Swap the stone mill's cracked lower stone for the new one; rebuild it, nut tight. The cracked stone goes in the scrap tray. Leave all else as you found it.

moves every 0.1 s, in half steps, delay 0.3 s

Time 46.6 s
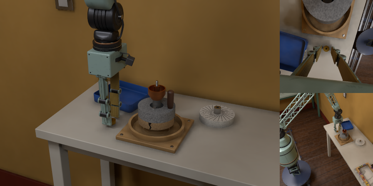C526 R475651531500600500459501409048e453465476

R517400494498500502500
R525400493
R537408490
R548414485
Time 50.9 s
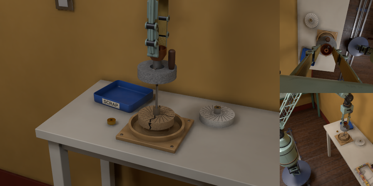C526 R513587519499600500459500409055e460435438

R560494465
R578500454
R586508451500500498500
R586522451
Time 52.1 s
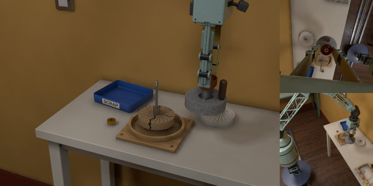C526 R548603499499600501459500409055e485445434

R498576500
R496554500
R498532502
R498512500
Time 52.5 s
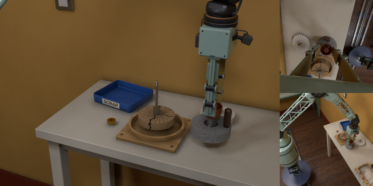C526 R553627496500600500459500409055e494456440

R500508500500500500517
R498502500
hold
hold
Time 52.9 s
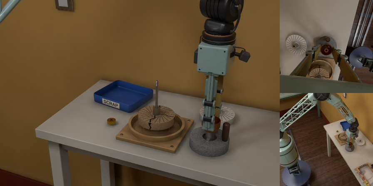C526 R553636496500600500459500409055e497462443

hold
hold
hold
hold
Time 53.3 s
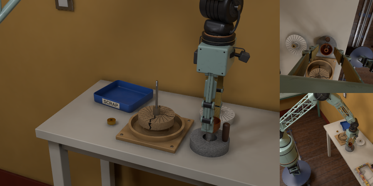C526 R553636496500600500459500409072e498462443

R500490500
R500476500
R500452500
R498434502
R487418507
R472412515
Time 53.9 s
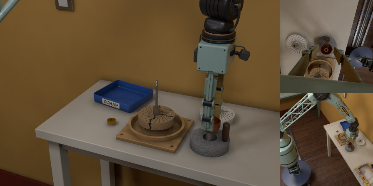C526 R553635496500600500459500409072e497461443

R453418525
R438434535
R425454544
R418468547
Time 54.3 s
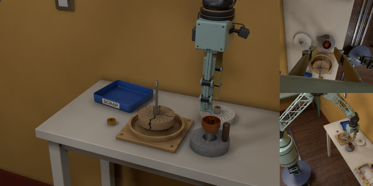C526 R551620497500600500459501409072e489451438

R414482549
R414494549
R418506547
R429522540
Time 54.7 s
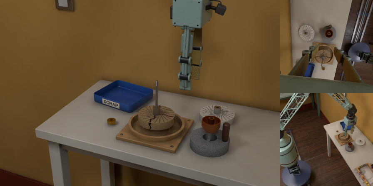C526 R534606506501600500459500409072e476443439

R450550529
R472576517502500502478
R489594507
R498598500
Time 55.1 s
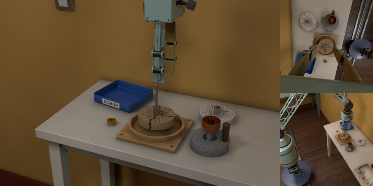C526 R517607516501600499459500409072e467443445

R500590498
R500576500
R500552500
R500532500
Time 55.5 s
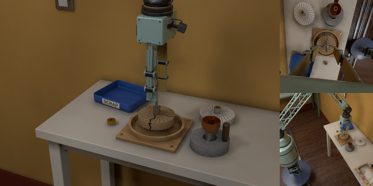C526 R513626519500600499459499409061e470452455

R500512498
hold
R500500500
R500498500500500500460
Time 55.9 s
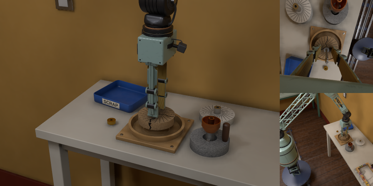C526 R513638519500600500459500409050e474459460

R500500500500500500460
R500500500500500500460
hold
hold
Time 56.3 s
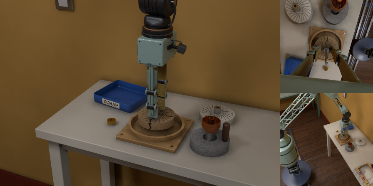C526 R513638519500600500459500409050e474459460

R500500500500500500460
R500500500500500500465
hold
hold
hold
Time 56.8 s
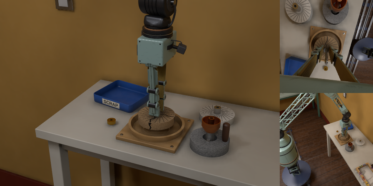C526 R513638519500600500459500409023e474459460

R500490500
R500476500
R500452500
R500430500
R500412500
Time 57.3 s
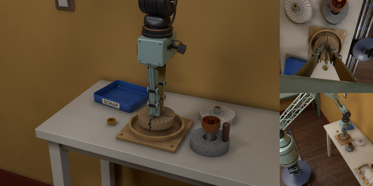C526 R513638519500600500459500409023e474459460

R500406500
R500406502
R500410502
R500416500
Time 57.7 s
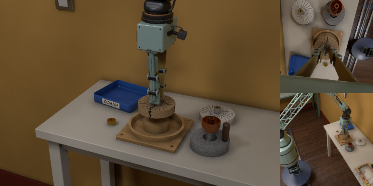C526 R513625518500600500459500409023e470451454

R500426500
R502446500
R502466500
R502484502
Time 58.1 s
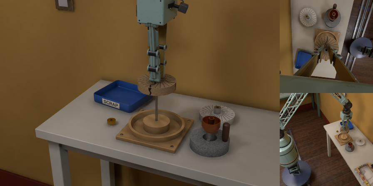C526 R513608519500600500459500409023e465442446

hold
R498496500
hold
hold
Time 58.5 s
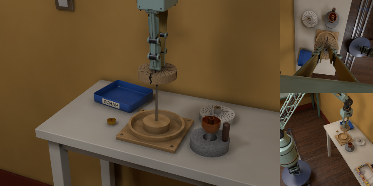C526 R513599519500600500459500409023e463439443

hold
R495496509
R487496523
R477496544
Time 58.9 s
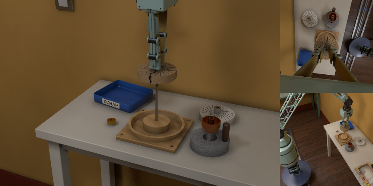C526 R513599519500600500459500409023e463439443

R469496565
R459500582
R453504591
R451508593
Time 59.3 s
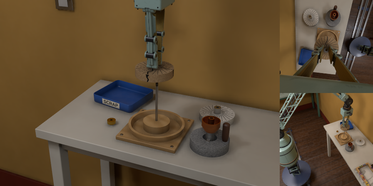C526 R510599524500600500459500409023e462441446

R453514593
R453524591
R456532590
R457544582
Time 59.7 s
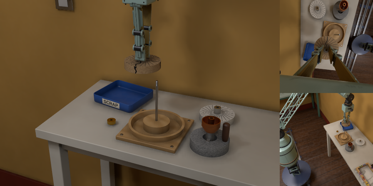C526 R501600543500600498459498409023e457448458

R461554576
R466570567
R474582553
R482592536
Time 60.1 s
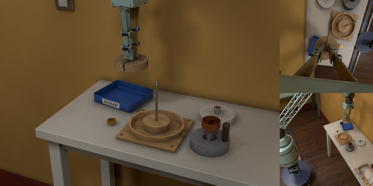C526 R491608562500600498459498409023e453460472

R489594523
R497592510
R500584500
R502560496
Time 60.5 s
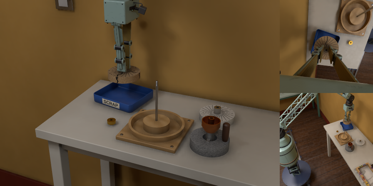C526 R485626574500600498459499409023e452475484

R502536498
R500516498
R500508498500500500520
R500500498
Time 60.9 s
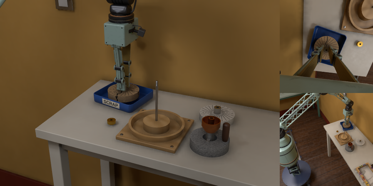C526 R484645576500600500459500409023e454485490

hold
hold
hold
hold
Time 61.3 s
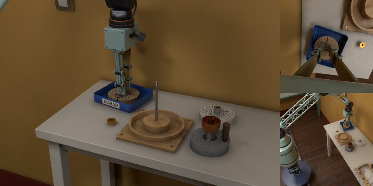C526 R484647576500600500459500409026e454487491

R500490500500500500504
R502476498
R506458497
R517448492
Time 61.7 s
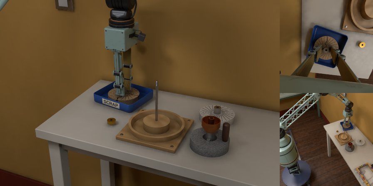C526 R484647576500600500459500409043e454487491

R545450479
R574458466
R589474458
R593484456
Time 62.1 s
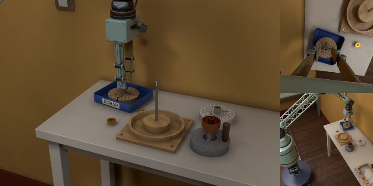C526 R486639575500600500459500409047e454481488

R595490456
R597494457
R598498455
R596498454
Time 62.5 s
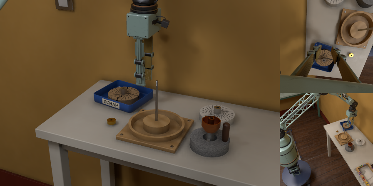C526 R506632565499600500459500409047e464477481

R596500454
R598502455
R598504455
R596504454
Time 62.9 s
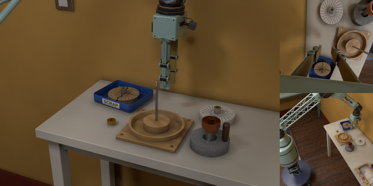C526 R528632555499600500459500409047e477478474

R596508454
R593514456
R583522461
R568528469
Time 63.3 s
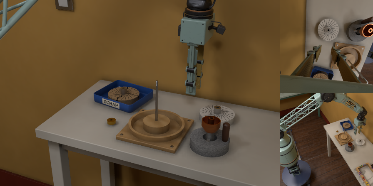C526 R549632545499600500459500409047e489481468

R540530480
R515526494
R502512498
R500506500
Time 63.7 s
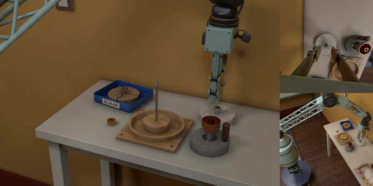C526 R565637537498600500459499409047e500487464

hold
hold
R500506502
R502516502
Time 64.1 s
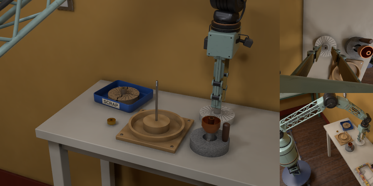C526 R566640537499600500459500409047e502489464

R504530504
R502538502
R500532502
R500520500
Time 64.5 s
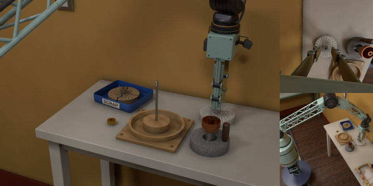C526 R566642537500600500459500409047e502490464

R500510500
hold
hold
R500498500500500500460
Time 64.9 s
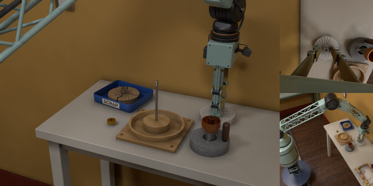C526 R567648537500600500459500409047e503494466

R500500500500500500460
R500500500500500500460
R500500500500500500460
R500500500500500500465
hold
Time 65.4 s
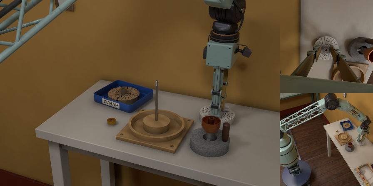C526 R567649537500600500459500409046e503494466

hold
hold
R500488500
R500474500
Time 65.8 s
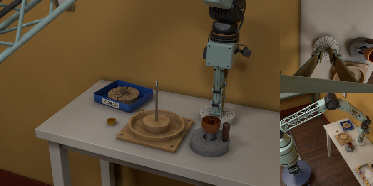C526 R567649537500600500459500409023e503494466

R500446500
R500424500
R498400500
R492390497
R481392494
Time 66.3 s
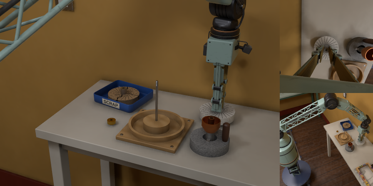C526 R566646537500600500459500409023e502491465

R467400488
R450408482
R436416479
R425432473
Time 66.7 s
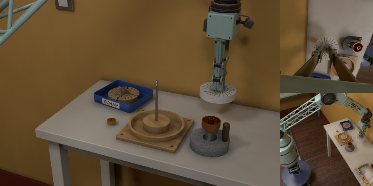C526 R565623536500600500459500409023e497478460

R415446470
R409458468
R403468465
R403478465
